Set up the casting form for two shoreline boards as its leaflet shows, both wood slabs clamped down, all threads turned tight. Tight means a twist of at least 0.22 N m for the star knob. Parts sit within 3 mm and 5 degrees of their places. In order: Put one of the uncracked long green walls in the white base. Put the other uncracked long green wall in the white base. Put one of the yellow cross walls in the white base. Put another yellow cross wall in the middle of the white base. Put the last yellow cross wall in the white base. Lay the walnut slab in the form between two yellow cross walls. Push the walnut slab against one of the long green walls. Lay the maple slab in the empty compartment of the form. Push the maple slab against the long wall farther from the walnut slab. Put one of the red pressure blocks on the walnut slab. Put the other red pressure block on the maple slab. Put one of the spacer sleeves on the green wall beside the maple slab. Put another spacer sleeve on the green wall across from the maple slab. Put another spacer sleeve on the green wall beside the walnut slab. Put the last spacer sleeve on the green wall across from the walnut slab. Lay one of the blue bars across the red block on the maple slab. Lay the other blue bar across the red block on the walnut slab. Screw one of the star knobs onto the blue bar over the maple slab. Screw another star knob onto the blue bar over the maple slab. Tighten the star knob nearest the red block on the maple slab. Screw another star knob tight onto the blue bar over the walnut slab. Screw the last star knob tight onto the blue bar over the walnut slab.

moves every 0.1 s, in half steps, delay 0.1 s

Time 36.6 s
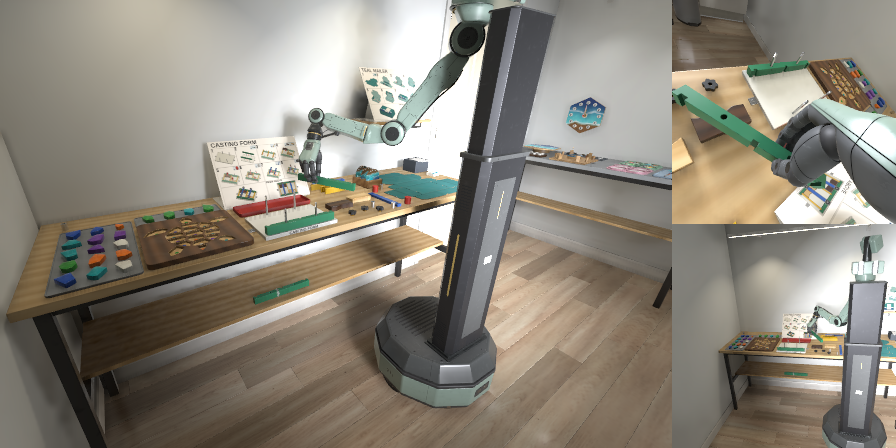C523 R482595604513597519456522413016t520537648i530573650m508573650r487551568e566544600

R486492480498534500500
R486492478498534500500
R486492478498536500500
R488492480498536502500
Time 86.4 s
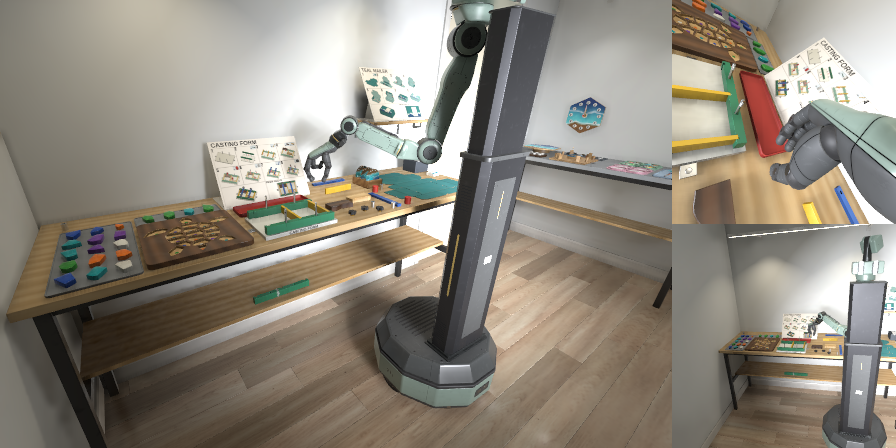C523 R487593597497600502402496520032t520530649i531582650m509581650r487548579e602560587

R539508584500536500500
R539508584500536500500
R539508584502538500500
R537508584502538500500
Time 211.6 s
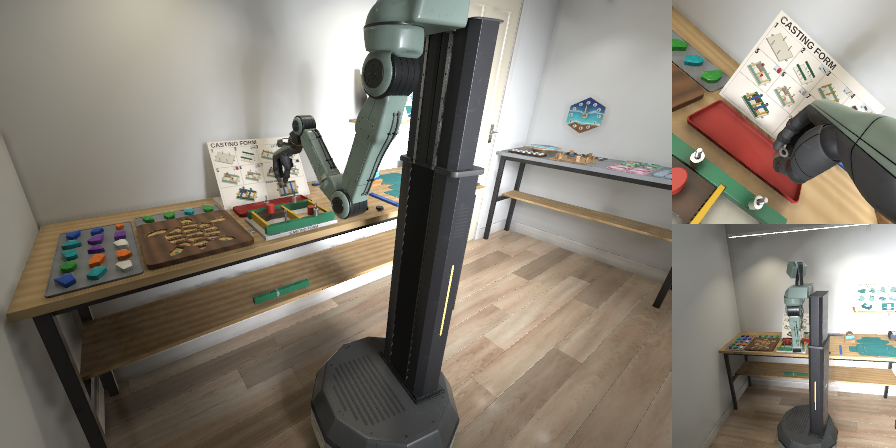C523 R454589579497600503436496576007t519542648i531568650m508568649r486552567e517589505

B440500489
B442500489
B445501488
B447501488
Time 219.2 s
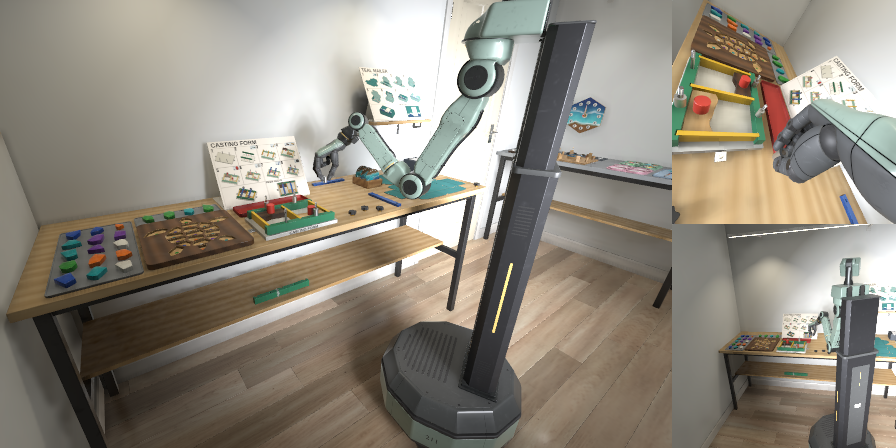C523 R493589583496600501400496499007t519542648i531568650m508568649r486552567e582586550

R455500405498466500500
R457500404498466500500
R457498404498468500500
R455498405498468500500
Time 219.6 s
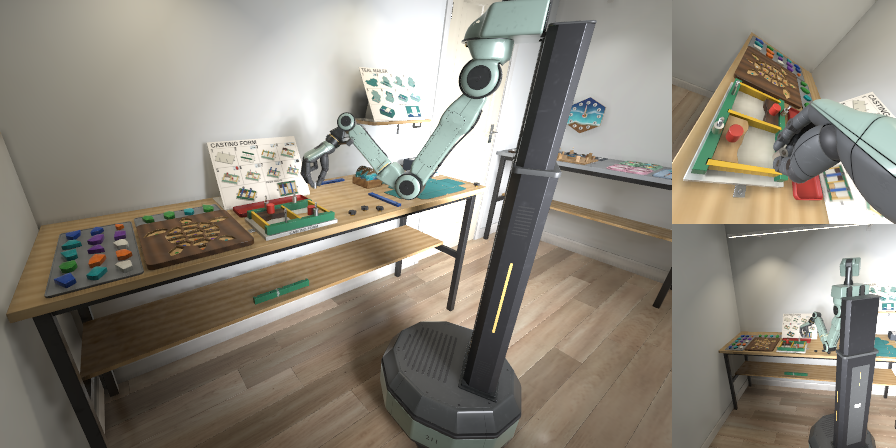C523 R482589559496600499405496470007t519542648i531568650m508568649r486552567e574584544

R455500405498466500500
R455500405498466500500
R455498407498466502500
R455498407498466502500
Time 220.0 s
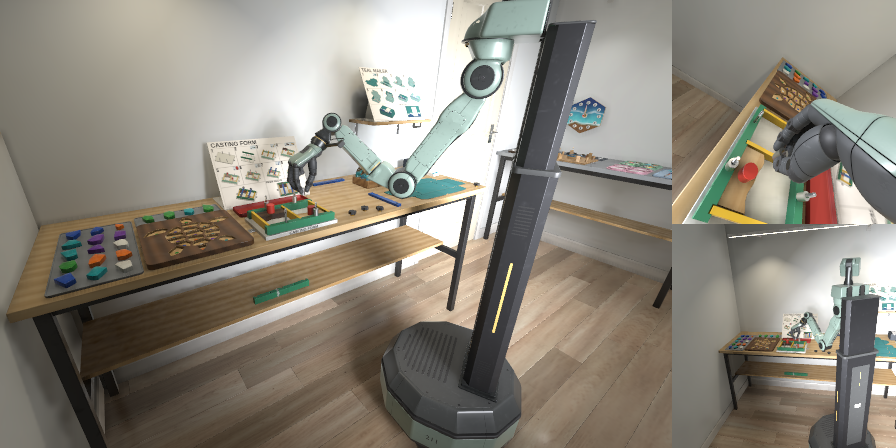C523 R473589540497600498414496449007t519542648i531568650m508568649r486552567e568582541

R455502407498468500500
R458504410498470500500
R469510435498478502500
R480514461498486502500
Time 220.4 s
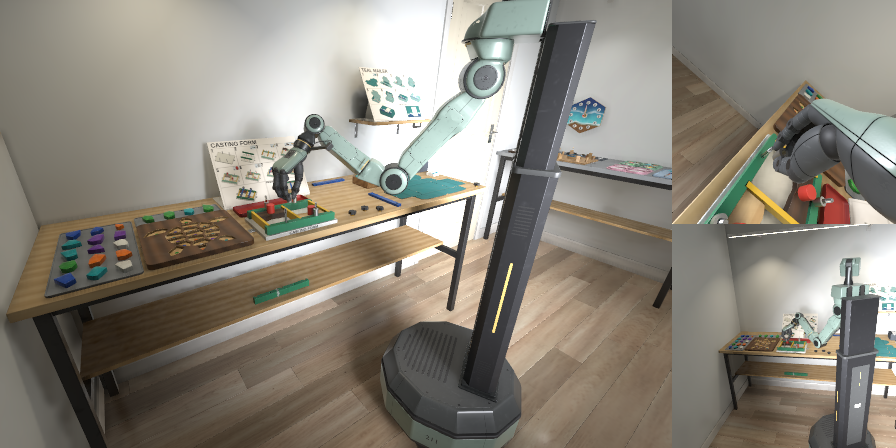C523 R464590520497600497429496430007t519542648i531568650m508568649r486552567e558576535

R493512483
R497504494500498500500
hold
hold
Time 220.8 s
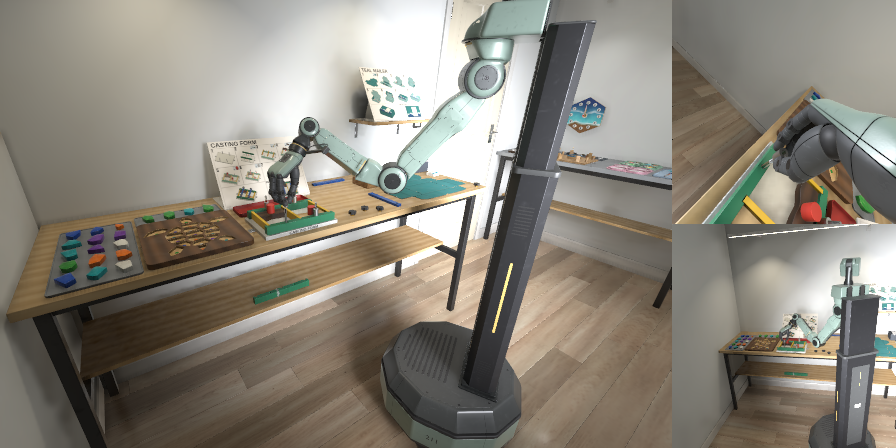C523 R462592516497600497432496426007t519542648i531568650m508568649r486552567e556575533

hold
hold
hold
R500504502498500502500
R500506502
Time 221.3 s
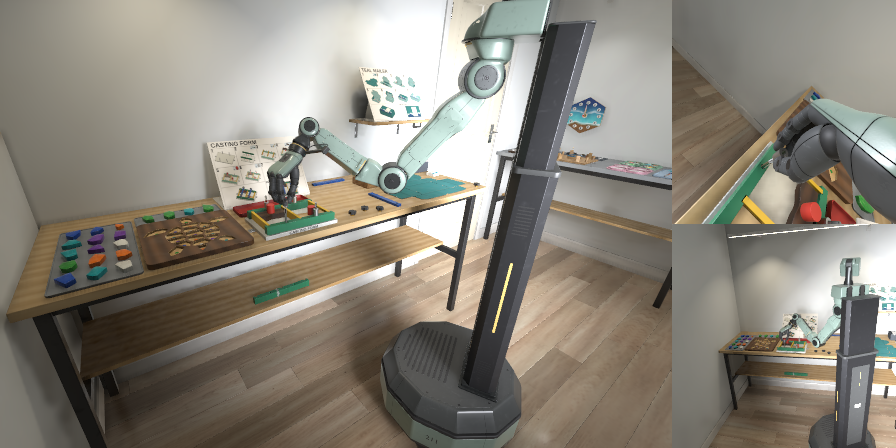C523 R462592516497600497432496427007t519542648i531568650m508568649r486552567e556575533

R500510502t503510497i499492497m500497499
R500512500
R500512500
R500510500t502506498i498495498m500499500
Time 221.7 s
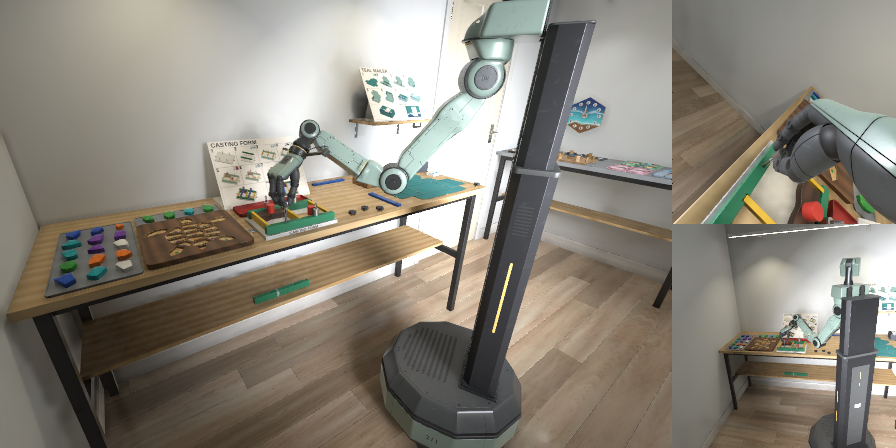C523 R462594516496600496432495427007t519542648i531568650m508568649r486552567e557576533

R502506500
hold
R500500500
hold
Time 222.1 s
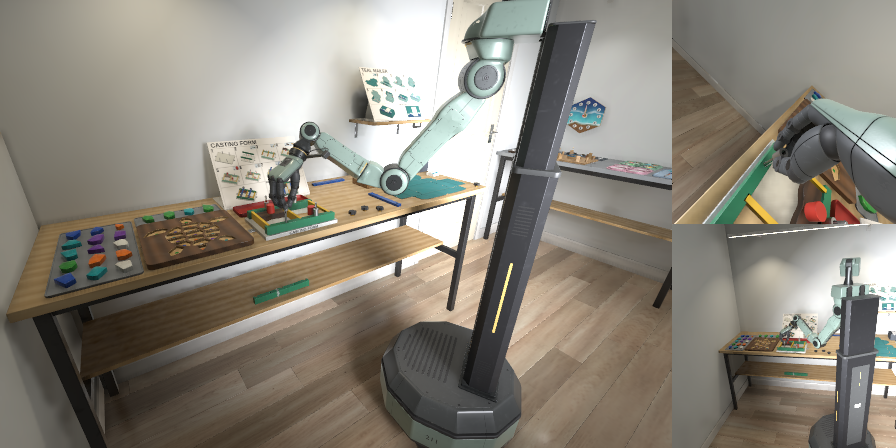C523 R462595516496600496432495427007t520542648i531569650m508568650r486552567e558576533

R500504500
R500522500
R500542500
R500548500
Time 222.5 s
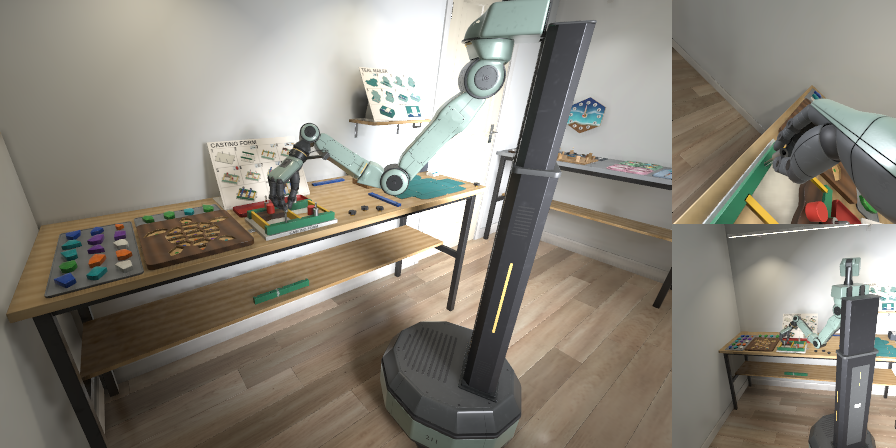C523 R462597516496600496432495427007t520542648i531569650m508568650r486552567e558577533

R502540500
R502526502
R500512502
R500504500t502507498i499493498m500497499
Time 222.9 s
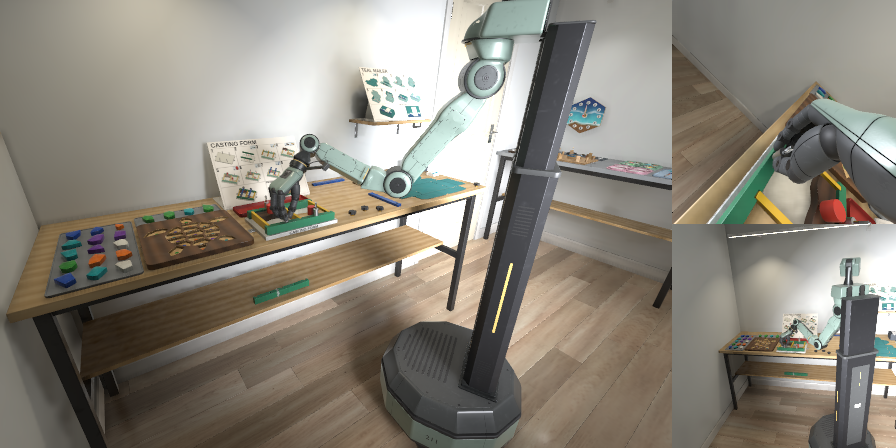C523 R462606516496600496432495427007t520542648i531569650m508569650r486552567e561579533

Rt502506499i499494498m500498499
hold
hold
Rt501503499i499497499m500499500
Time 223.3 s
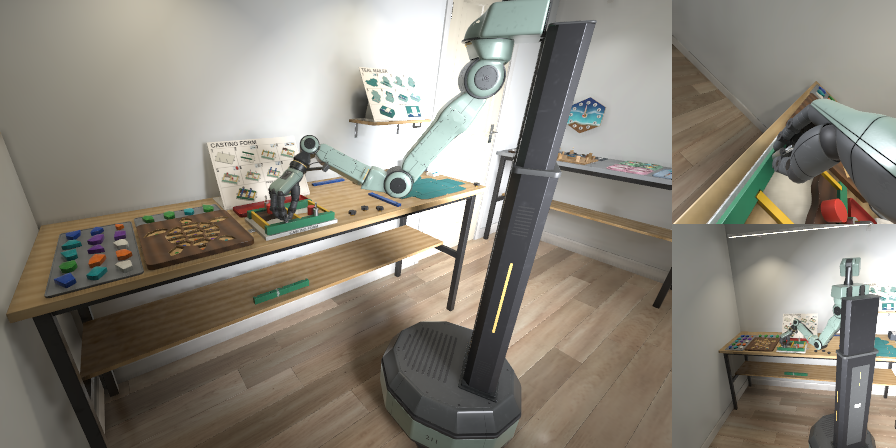C523 R462607516496600496432494427007t520542648i531568650m508568650r486552567e561579533

R500498502t500500499i500500501m500500501
Rt500499500i500501500m500501500
R500498500t500499500
Rt500499500i500501499m500501499
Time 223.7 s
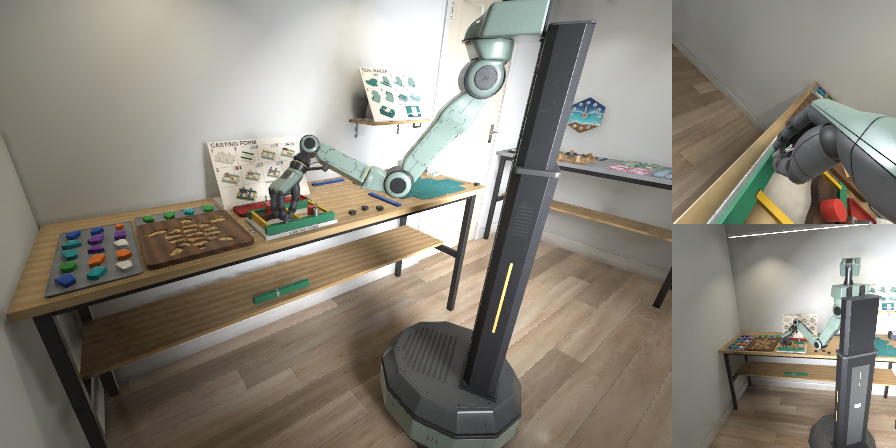C523 R462606516496600496432495427010t520541648i531570650m508569650r486552567e561579533

R500496500t500499500m500502500
R500476500t500495500i500505500m500506500r500500501
R500454502t500491501i499511500m500511500r500498506
R503430514500504500500t500488501i500513500m500512500r500497508
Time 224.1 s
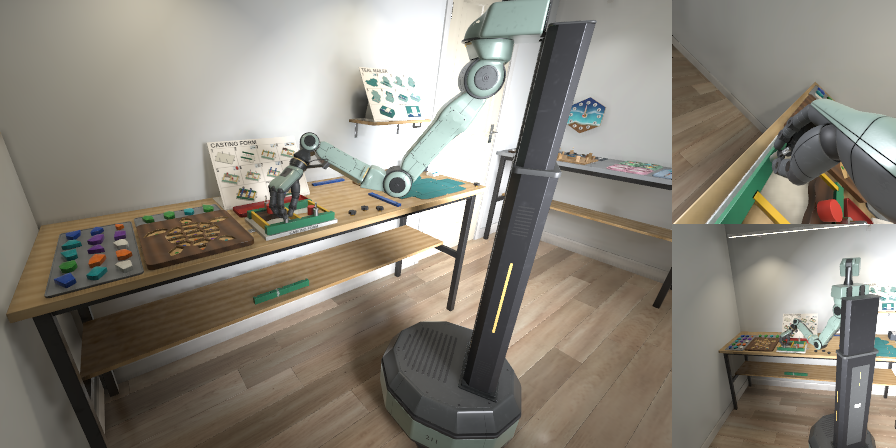C523 R462603516496600496432494427016t520538648i531573650m508573650r486551567e561578533

R508420533500510500500t500489500i500511500m500510500r500497508
R515446564500520500500t500494500m500506500r500499506
R518482592500528498500t500498500i500502500r500500505
R520502604500532498500
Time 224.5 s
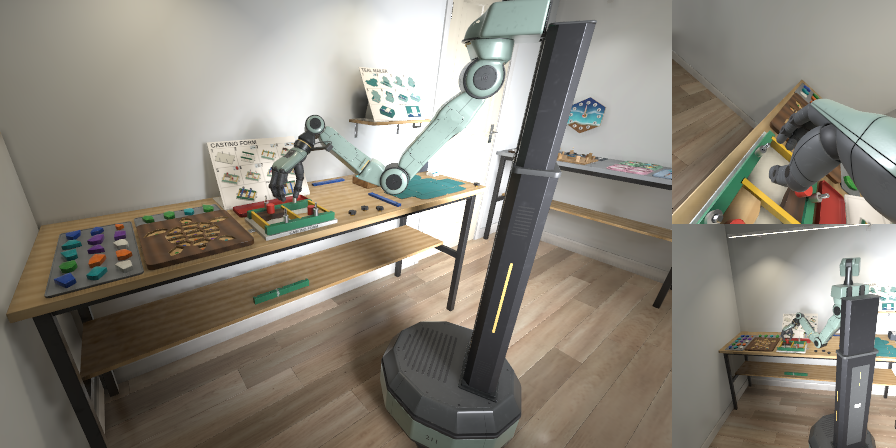C523 R464590527495600497424494435040t519526649i531586650m508585650r486548577e559577536

R521506606502532500500
R523510606502532498500
R523508606502532498500
R520508604502532500500
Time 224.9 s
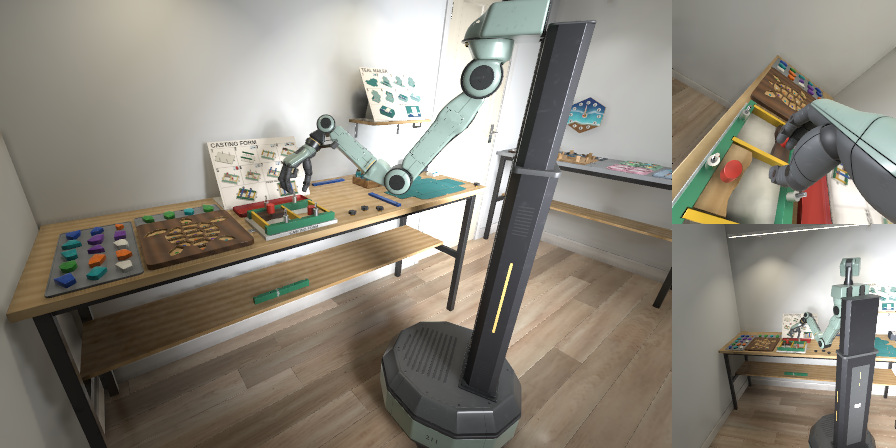C523 R469591554496600498409495459040t519527649i531586650m508586650r486549579e566580545

R521508606502534500500
R523508606500534500500
R520506604502532500500
R520506604502532498500
